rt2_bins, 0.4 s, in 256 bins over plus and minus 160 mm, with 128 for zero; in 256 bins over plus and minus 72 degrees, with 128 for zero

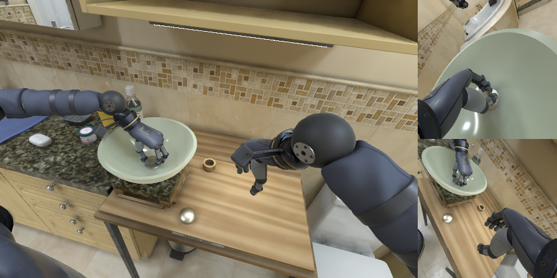R 426 -178 1134, 0 0 -100, 73 68 0, 47, tips 15 15 124, 21 78 125, 4 78 125, -13 79 122, -27 80 110. L 464 145 992, -1 -1 -100, -27 96 -1, 11, tips 28 -38 121, 23 -60 123, 5 -67 124, -10 -41 57, -22 -41 52. Camera 108 -207 1481, 72 31 -62, 44 -89 7

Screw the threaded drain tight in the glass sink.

0 128 128 128 128 128 128 129 128 128 128 128 128 128 128 128 128 128 128 128 128 128 128 128 128 128 128 128 128 230 127 147 136 129 117 131 129 118 132 128 128 130 128 128 130
